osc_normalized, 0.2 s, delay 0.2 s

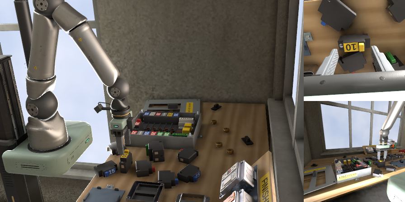R 348 1 93, 0 0 -100, 0 100 0, 64. Camera 779 -1079 703, -26 90 -36, 97 25 -7

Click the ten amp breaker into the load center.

[0.002, -0.001, -0.033, 0.000, 0.000, 0.000, -0.16]
